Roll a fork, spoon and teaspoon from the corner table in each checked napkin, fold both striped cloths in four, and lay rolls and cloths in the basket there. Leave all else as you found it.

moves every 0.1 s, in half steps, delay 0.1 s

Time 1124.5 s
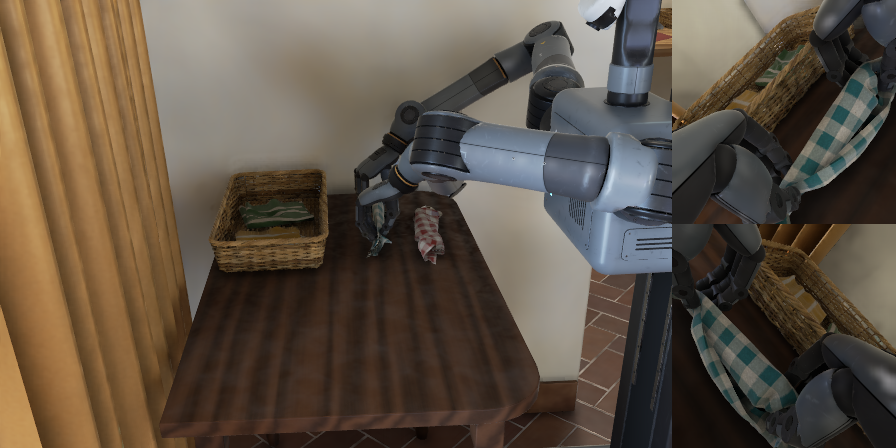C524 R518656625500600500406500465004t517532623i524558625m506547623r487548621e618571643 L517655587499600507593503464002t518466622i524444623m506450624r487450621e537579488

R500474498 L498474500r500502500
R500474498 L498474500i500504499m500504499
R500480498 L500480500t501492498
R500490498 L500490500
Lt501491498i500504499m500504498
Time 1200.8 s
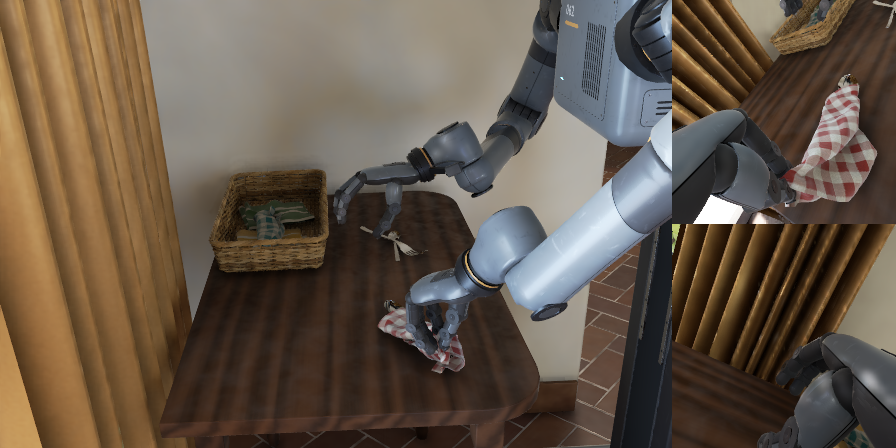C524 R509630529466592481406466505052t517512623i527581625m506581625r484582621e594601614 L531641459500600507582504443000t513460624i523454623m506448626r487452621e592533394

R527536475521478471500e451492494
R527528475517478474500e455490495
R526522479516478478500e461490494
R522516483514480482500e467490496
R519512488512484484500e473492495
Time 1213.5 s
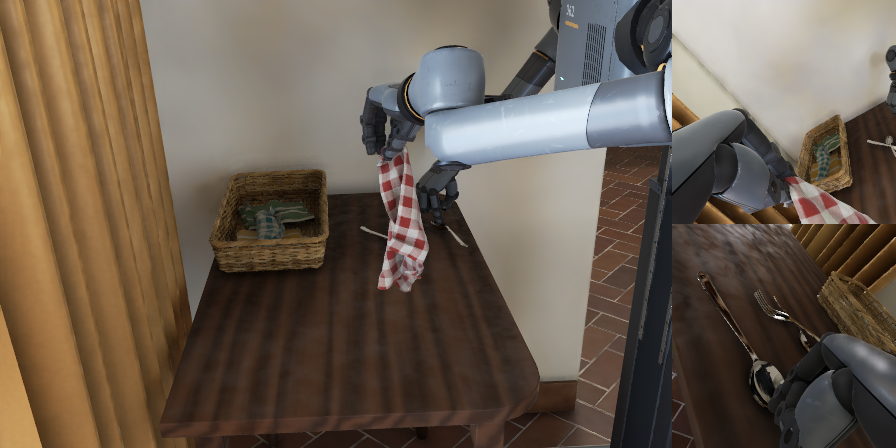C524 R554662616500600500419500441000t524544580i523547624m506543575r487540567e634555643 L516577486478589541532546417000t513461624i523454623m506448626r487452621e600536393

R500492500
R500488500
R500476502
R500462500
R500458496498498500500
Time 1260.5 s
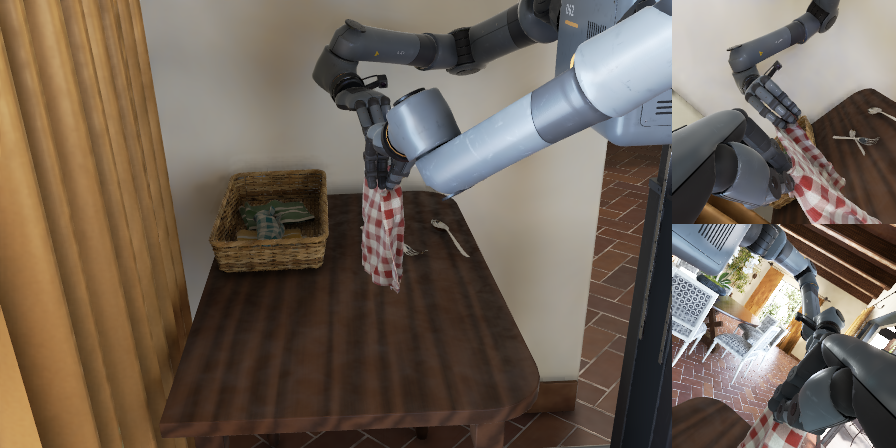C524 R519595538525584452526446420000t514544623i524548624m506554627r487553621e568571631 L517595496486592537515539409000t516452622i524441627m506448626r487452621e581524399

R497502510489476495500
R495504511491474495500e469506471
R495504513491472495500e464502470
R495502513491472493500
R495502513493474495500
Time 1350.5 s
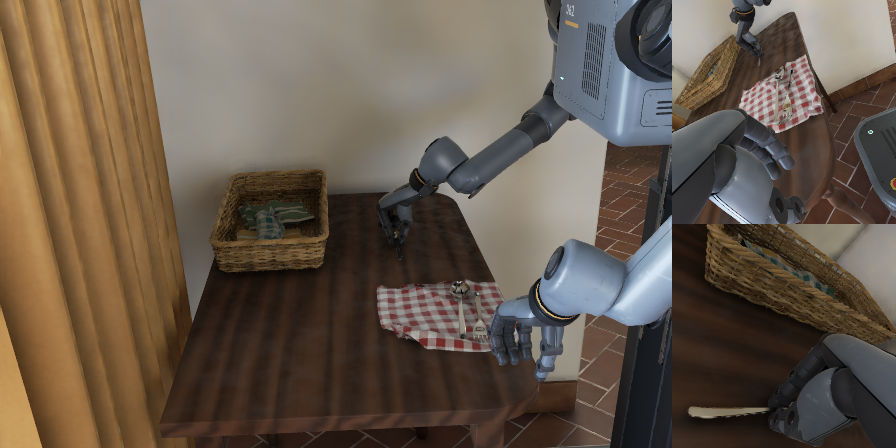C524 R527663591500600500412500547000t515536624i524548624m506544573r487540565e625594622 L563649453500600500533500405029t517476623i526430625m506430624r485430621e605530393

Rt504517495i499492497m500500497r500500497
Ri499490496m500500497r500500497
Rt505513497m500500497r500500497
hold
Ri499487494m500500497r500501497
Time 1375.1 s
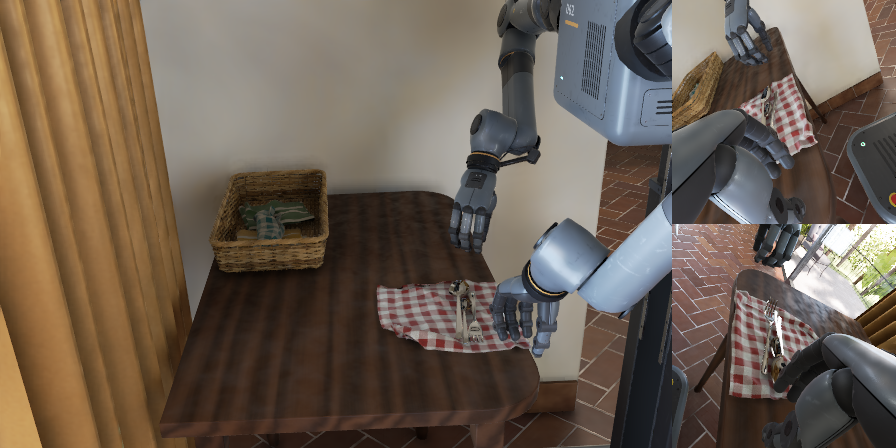C524 R565648552500600500452500412032t517522624i526570625m506571625r485571621e603557647 L566649468500600500522500403031t517477623i526430625m506429624r485429621e596535393

R505500487500488500500t500502500i500498500m500499500 L505498526500504500500
R505502489500488500500t500505499i500497499m500497500 L505500526500504500500
R505502489500488500500t500497501i500502500m500499500 L505502526502504500500
R505502487500488500500 L505502526
R506504483500488498500 L505502528500502500500
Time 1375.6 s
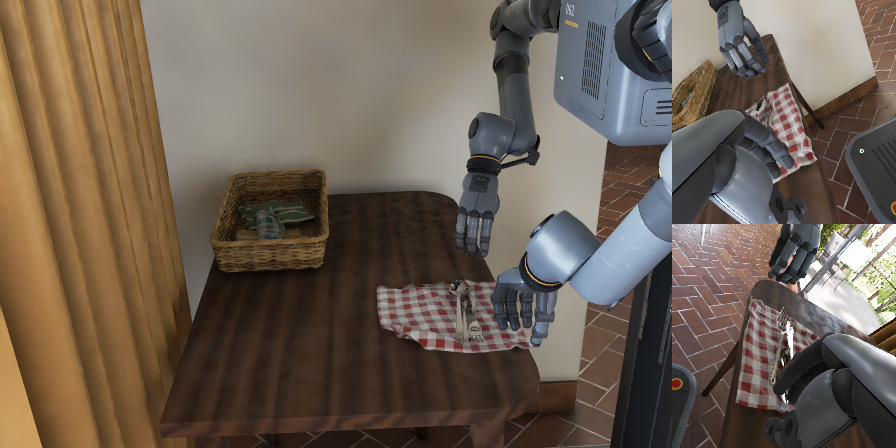C524 R566649549500600500463500407026t517526623i525568624m506569624r485570621e599558646 L568649476500600500519500402031t517477623i526430625m506429624r485429621e590537394

R506506481498488498500 L506504532
R506506481498488500500 L506506532
R506508479500488500500 L503508530500502500500
R505510477500488500500 L503508530
R506512479500488500500 L503508528
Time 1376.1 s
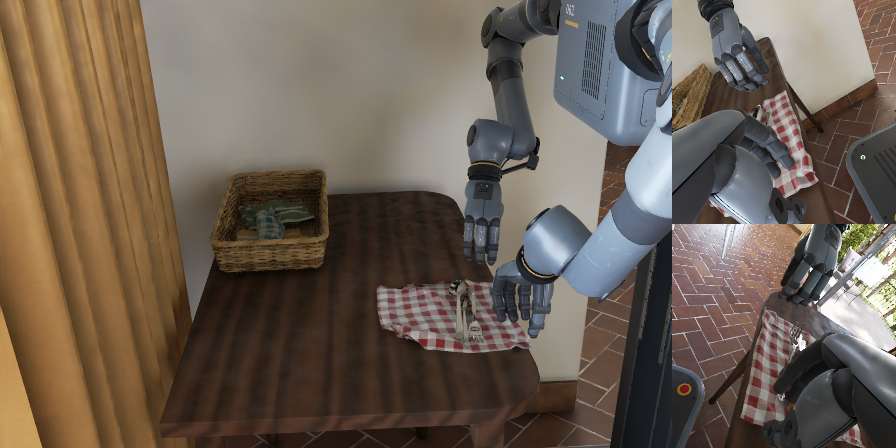C524 R568651543500600500475500403028t517524624i526569624m506569624r485570621e592563643 L569651485500600500517500402031t517477623i526430625m506429624r485429621e580542397

R504514481500488500500 L503510526
R504514481500488500500 L503512522502502500500
R504514485498488500500 L502512518
R503514492498490500500 L501512512
R502516496500492500500 L501512508500502502500
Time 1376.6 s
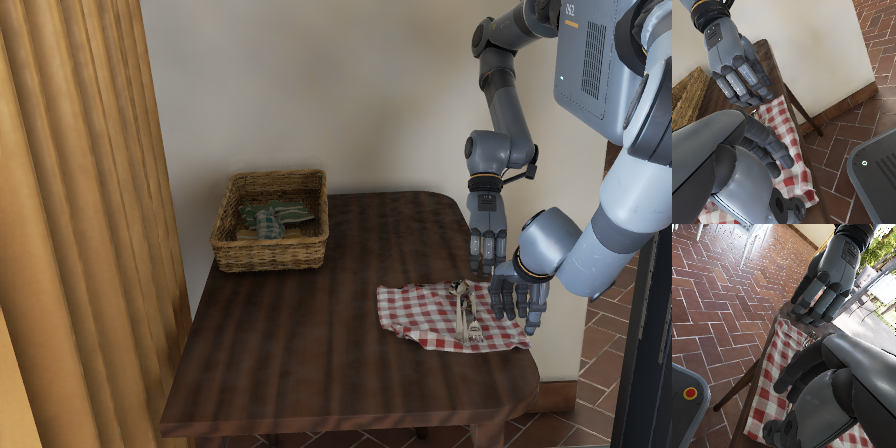C524 R569655539500600499485499401028t517524624i526569624m506569624r485570621e588567641 L570654490501600501516501401031t517477623i526430625m506429624r485429621e576547399

R500518498 L502518502
R500520498 L502522500500500500500
R500512498e494504497 L500514500
R500504500
hold
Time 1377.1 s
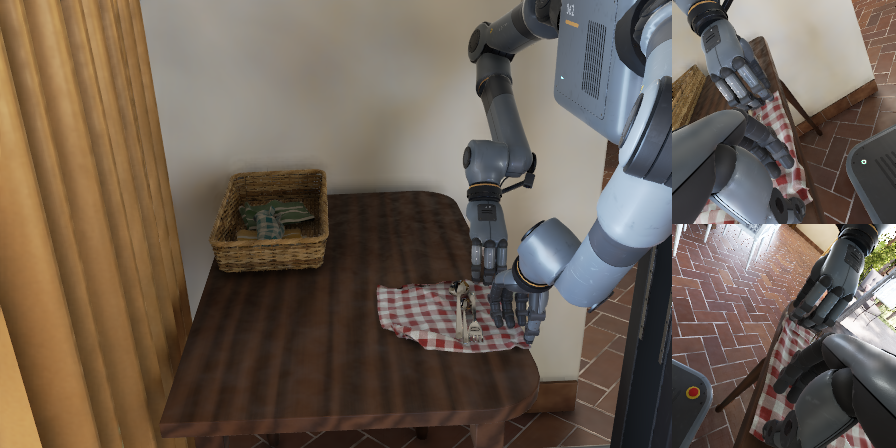C524 R569658538500600499487499401029t517524624i526569624m506569624r485570621e585569639 L570658491500600501516501401031t517477623i526430625m506429624r485429621e576552400

hold
R504508498 L500510500
R509516495 L500518498
R508518497 L500518498
R504516500 L500516500
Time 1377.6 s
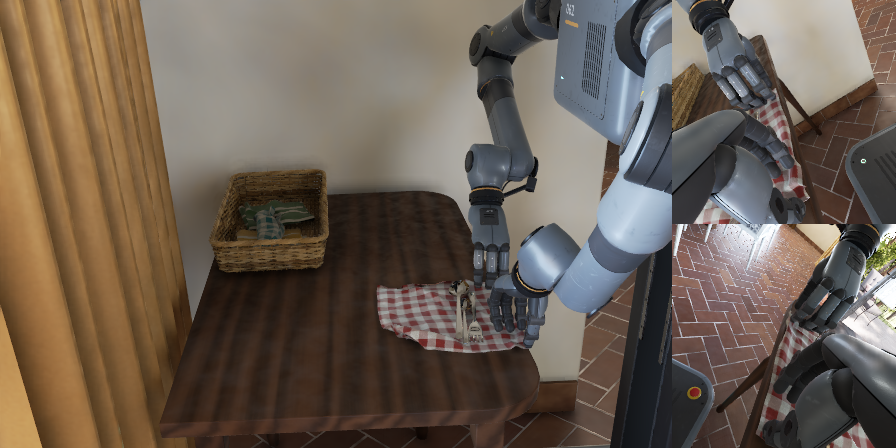C524 R570661537500600499487499401029t517524624i526569624m506569624r485570621e586571639 L570660490500600501516501401031t517477623i526430625m506429624r485429621e577553400

R502512498 L500514500
R500510500 L500510500
R500510500 L500506500
R500510502 L500504500
hold
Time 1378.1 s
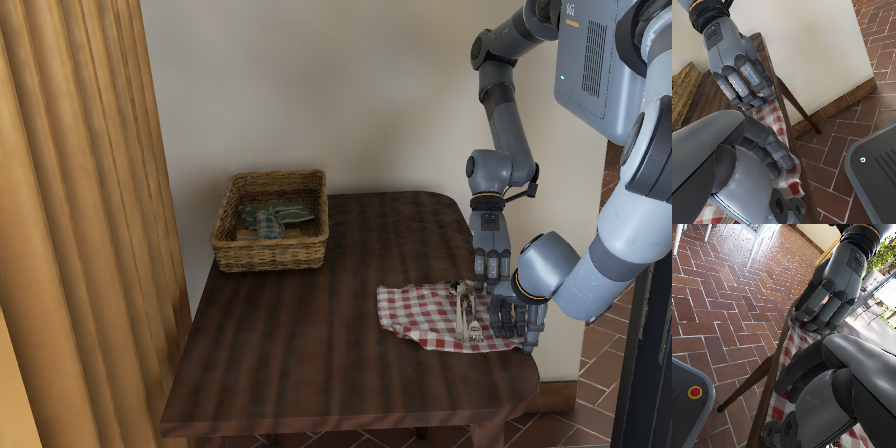C524 R571663537500600499487499401029t517523624i526569624m506569624r485570621e587573638 L570663491500600501516501401031t517477623i526430625m506429624r485429621e577556401

hold
R498508498t500505500i500496500m500496500r500494500 Lt500495500i500504500m500505500r500505500
R497508494 L498504502
R497508492i500496500m500496500r501494500 Li500505500m500505500r500505500
R497510492t500507499i500496500m500496500r501494500 Lt501494500i500505500m500505500r500505500
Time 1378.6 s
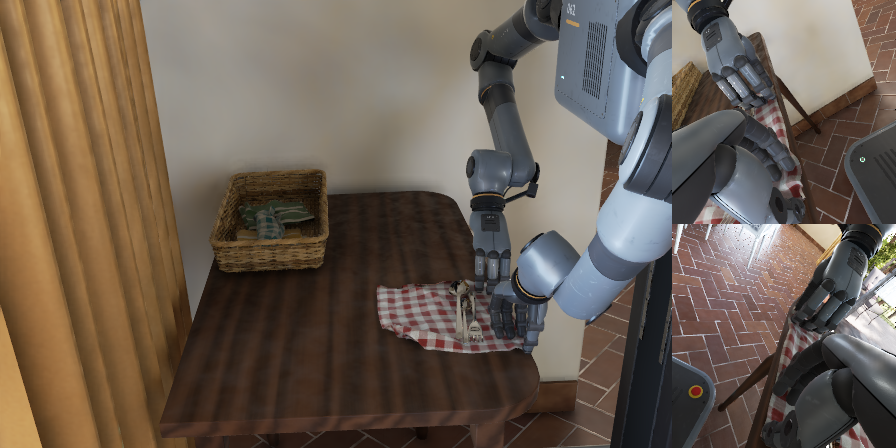C524 R570663536500600500487500401027t517522624i525566624m506566624r486565621e586573638 L570663491500600501516501401027t516477624i525433625m506434624r486434621e577556401

R497510492t500508499i500496500m500496500r501494500 L498506502t501494500i500505500m500505500r500505500
R495510493i500496500m500496500r501494500 Lt501493500i500505500m500505500r500505500
Ri500496500m500496500r501494500 L498506502t501492499i500505500m500505500r500505500
R498510496t501509499i500496500m500496500r501494500 L496506502t501491499i500505500m500505500r500505500
R498510496i500496500m500496500r501494499 Lt501490499i499505500m500505500r500505500
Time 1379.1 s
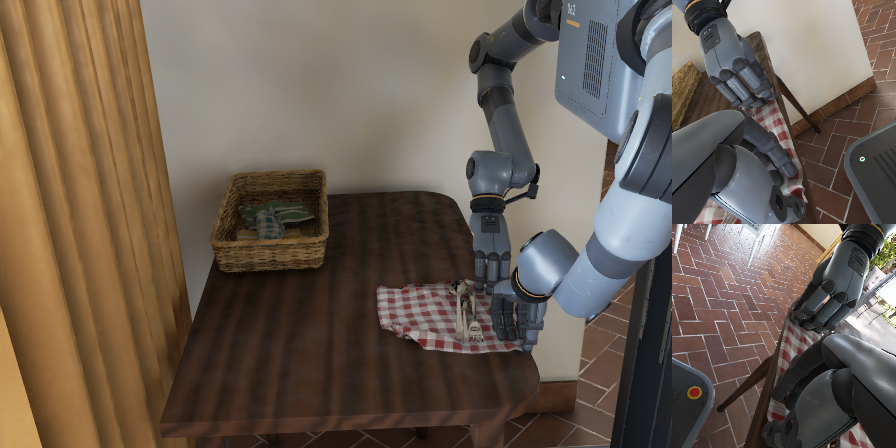C524 R570663535500600500487500401020t516524624i525560625m506560624r487556621e585574637 L570663491500600500516500401018t516475624i525440625m506441625r486441621e576556401

Rt501509499i500495500m500495500r501494499 L498506502i499506500m500505500r500505500
R498508498t501509499i500495500m500495500r500495500 Lt500492500i499506500m500505500r500505500
Rt501509499i499494500m500495500 L498504498t500493500i499507500m500505500r500505500
R498506500t500507500i499494500m500495500 Lt500493500i499507499m500506500r500505500
Rt500506500i499493499m500495500 L500502498t500492499r500504500
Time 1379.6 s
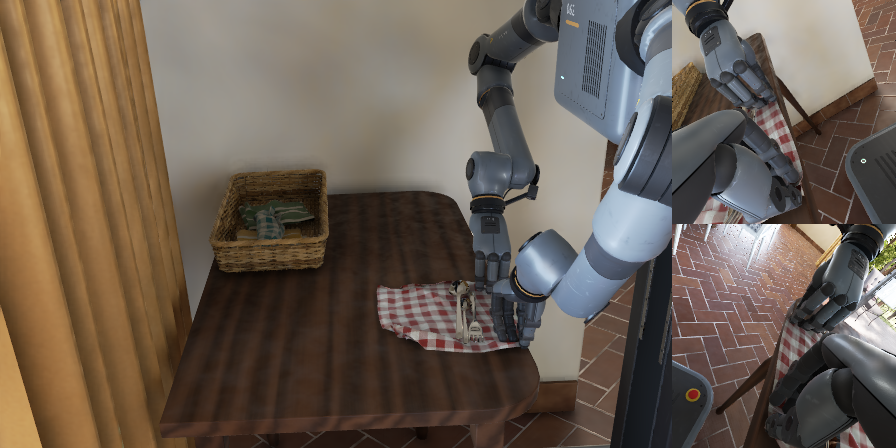C524 R570663534500600499488499401005t517531624i524554625m506553625r487548621e585575636 L570663492500600501516501401001t517466624i524447626m506448625r487449621e576556401

R498504504t500506500m500495500 L500500498t500491499
R498502504t500507500 Lt500491499
R498498500t500507500 L498496498t501489497i500505498m500504498
R500496500t500508499 L498494498t502482493i499511496m500506497
Rt500509499 L500496500t503476490i499514494m500508496
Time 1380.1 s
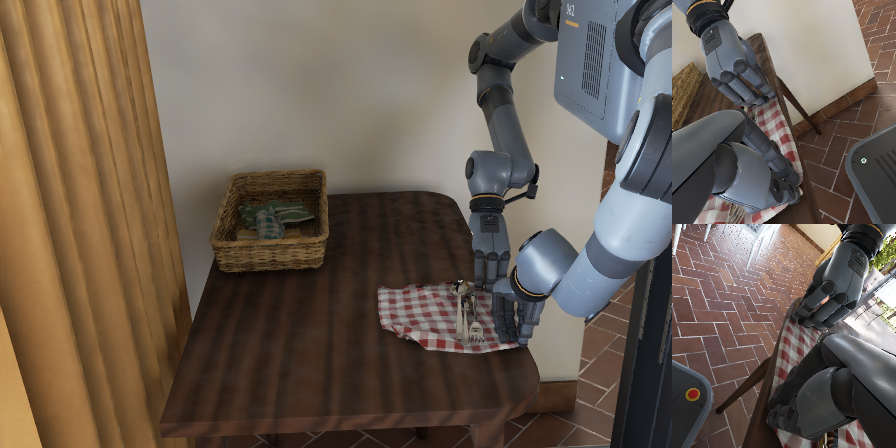C524 R570663534500600499487499401000t516538625i524548624m506548625r487548621e585574637 L569662491500600501516501401000t516459624i524450625m506452625r487452621e576555401

Rt501508498i500497499m500498499
R500500500t502515495i499492497m500496498
Rt503521492i499488495m500494497
Rt503523490i499487494m500494496
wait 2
Rm500494497
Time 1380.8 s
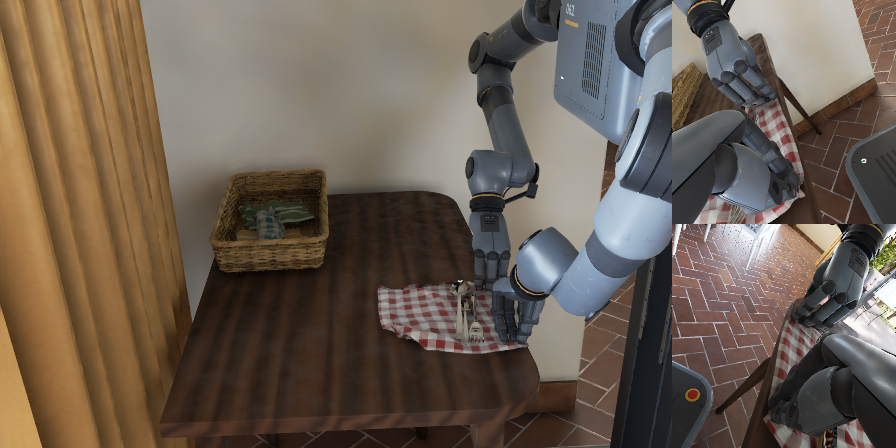C524 R570662534500600499487499401000t516542624i524549625m506548625r487548621e585574637 L570662491500600501516501401000t515458623i524451624m506452625r487452621e576555401

Rt504521492
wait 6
R500496500 L500496500
R498492500 L498492500
R498490500 L498490500
R498488500 L498488500
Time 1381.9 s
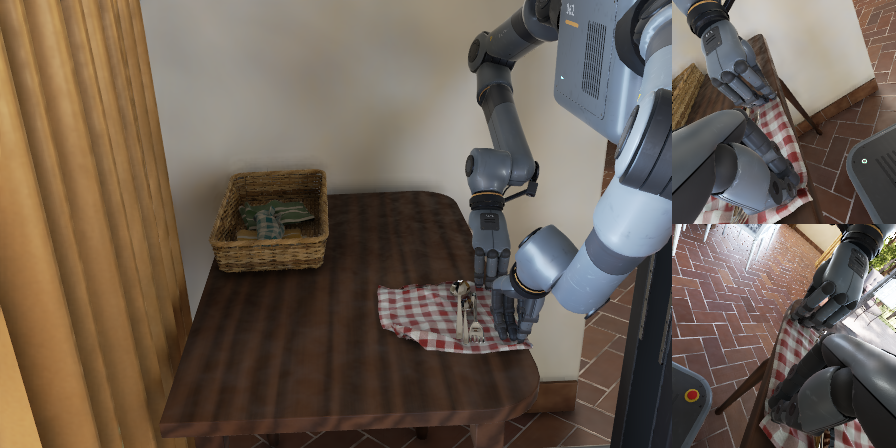C524 R570661534500600499487499401000t516542624i524550625m506548625r487548621e585574637 L569660491500600501516501401000t515458623i524451624m506452625r487452621e576554401

R496488502 L496486498
R494488505 L496486498
R495488507 L496488496t501500500i500498500m500497499r500496500
R495490507t501500500i500501500m500503500r500504500 L494488497
R496494504i500502500m500504500 L496492498t502496499i500501499m500499499r500497500
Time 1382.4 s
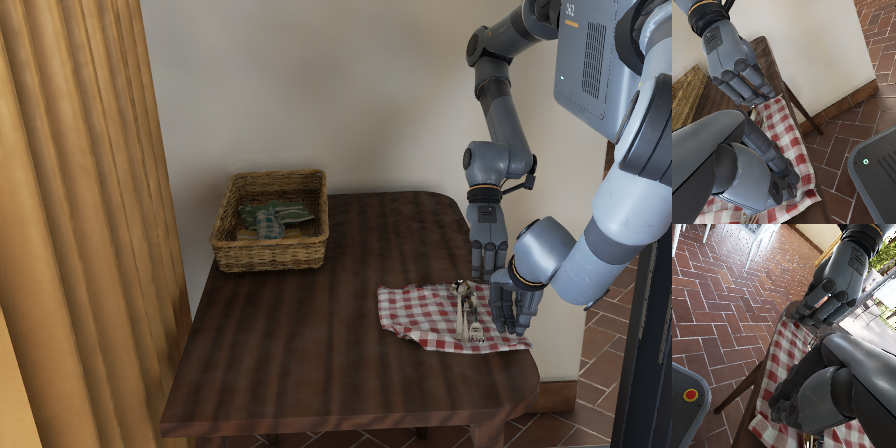C524 R568658535500600499487499401000t516542624i524550625m506548625r487548621e584571638 L568657491500600501516501401000t516459624i524449625m506450625r487450621e575551400

Rt500500499i500502500 Lt502493498i500504498m500501499
Rt500501499m500501500 Lt501496499i500503499m500501500
Rt500503499i500498500 Lt501497499i500502499
Rt501505498i500497499m500499499
Rt501504499 Lt501498499
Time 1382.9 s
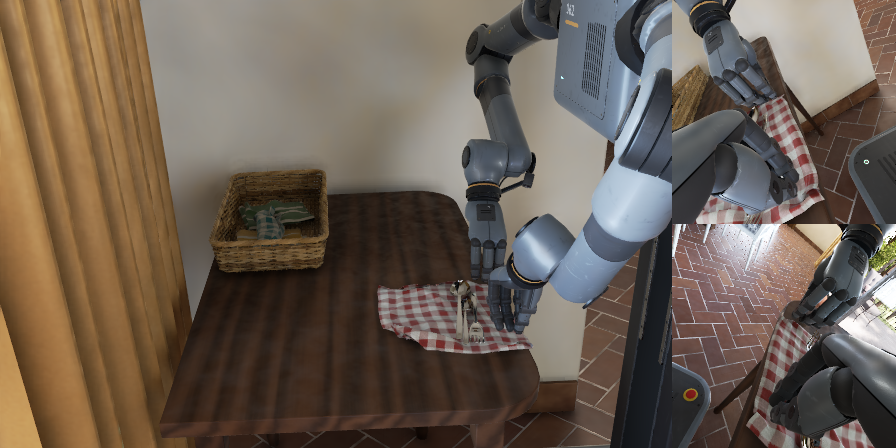C524 R568658536500600499487499401000t516541624i524553625m506552625r487552621e584570638 L568656491500600501516501401000t516458623i524448625m506449625r487448621e575550400

hold
Rt501504499m500499500 Lt500497499
Rt500503499i500498499r500501500 Lt500498499i500501500m500500499r500499500
R502500498500498500500t500495500i500505501m500506501r499507500 L502500502500502500500t500505500i501494501m500493500r499493500
R502502498t500485500i501514501m500517502r499516501 L502502504t500515500i501485501m500487501r499484501
R502502498500498500500t500482500i501516500m500518500r499513500 L502504504t500519501i501484501m500485501r499487500
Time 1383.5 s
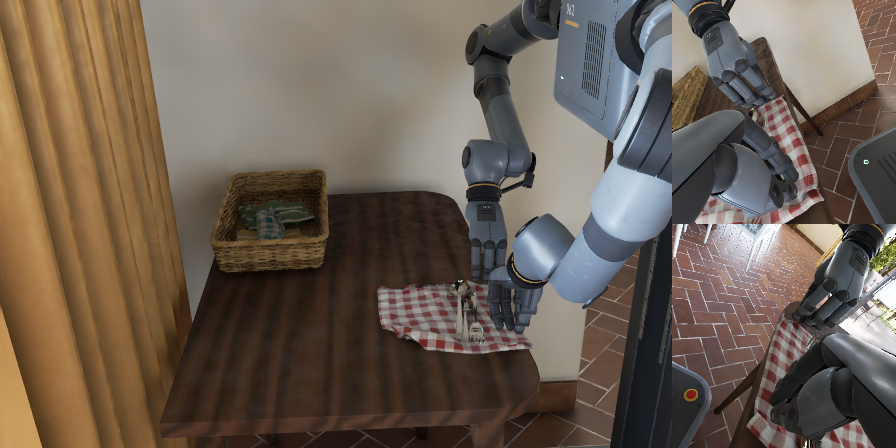C524 R568658535500600499488499401000t516540623i524555625m506555625r487556621e584570638 L568656491500600501515501401000t516461623i524444625m506446624r487444621e575550401

R504502496500498500500t500486500i501514500m500511499r499508499 L504504504500502500500t500514500i501487499m500488499r499492499
R504502496500498500500i501506499m500505499r499506499 L504502504m500492499r499494499
R504502498500498500500 L504502504t501502500i500498499
R502502498500496500500t501499500 L504504504
R502502496 L505504506500502500500
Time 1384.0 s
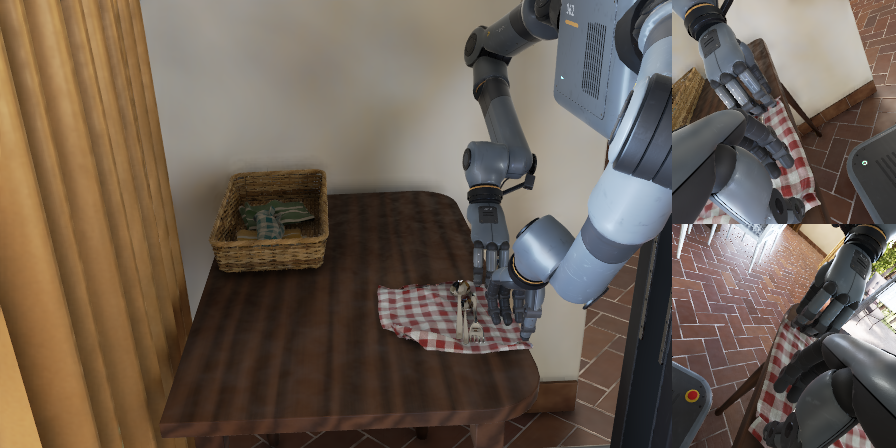C524 R569658535500600499490499400031t516523623i526570625m506570625r485570621e583571638 L569657492500600501514501401031t517477623i526429624m506430624r485430621e574551401

R504502496500498500500
R504502496500498500500 L502504504500502500500
R504502496 L505504506
R502500498500498500500 L504502504500502500500
R502500500
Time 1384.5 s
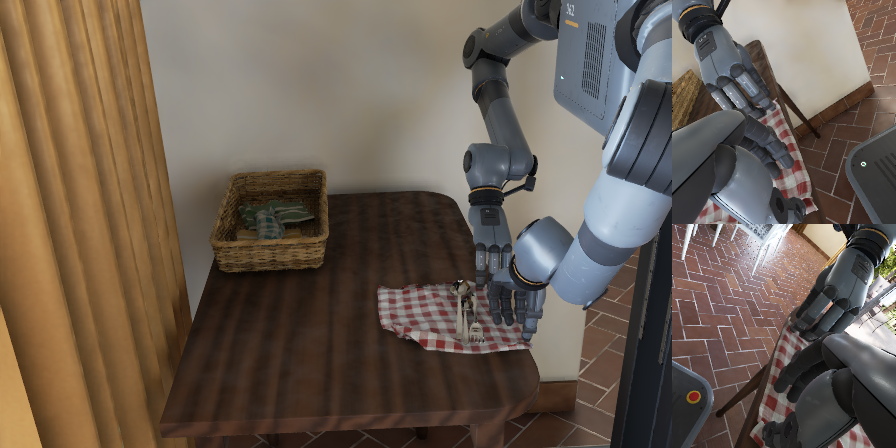C524 R570659533500600499492499400031t517523623i526570625m506570625r485571621e582572637 L570658493500600501513501401031t517477624i526429624m506430624r485429621e573553402

R500500500
hold
hold
R500510500 L500510500
R500518500 L500518500
R500518500 L500518500
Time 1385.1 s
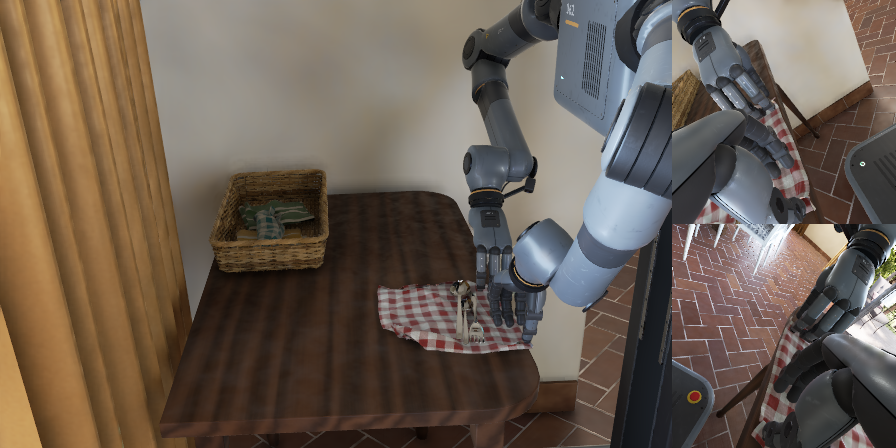C524 R570660533500600499493499400031t517523623i526570625m506570625r485571621e582572637 L570660493500600501512501401031t517477624i526429624m506430624r485429621e573553402

R500514500 L500514502
R500512500 L500512500
R500510500 L500510500
R500508500 L500508500
L500508500t500499500
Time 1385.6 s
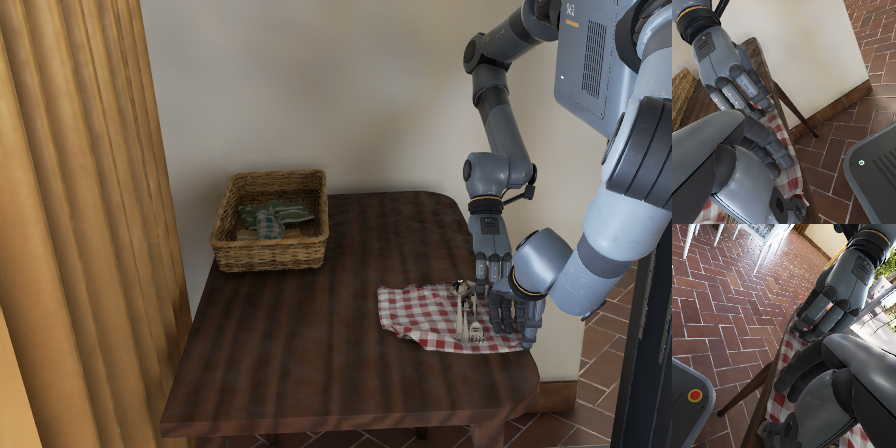C524 R570663533500600499493499400032t517522623i526570625m506570625r485571621e582574636 L570663493500600501512501401032t517478624i526429624m506430624r485429621e574557403

R500510502
Ri500501500
Rt500502500 L500508498
Lt501498500
Rt500503500i500498500m500497500r500498500 Lt501496500i500502500m500502500r500502500
R498510498t500505500i500496500m500495500r500495500 L498508502t501494500i500504500m500504500r500504500
R498510496m500495500 L496508504r500504500
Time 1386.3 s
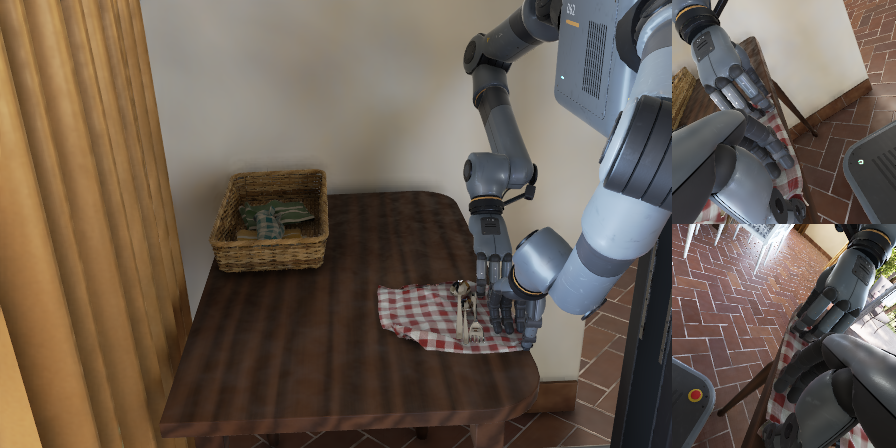C524 R570663533500600499493499400031t516522623i526569624m506569625r485570621e582575635 L570663493500600500512500401031t516478624i526430624m506431624r485430621e573556403

R496510496i500496500m500495500r500495500 L497508506i500504500m500504500r500504500
R495510494t501506500i500496500m500495500r500495500 L495508509t500492499i500504500m500504500r500504500
R495510494i500496500m500495500r500495500 L495508509i500504500m500504500r500504500
R496508496t501507500i500496500m500495500r500495500 L495508507i500504500m500504500r500504500
R496510496t501508500i500496501m500494500r500495500 L495508507t501491499i500504500m500504500r500504500
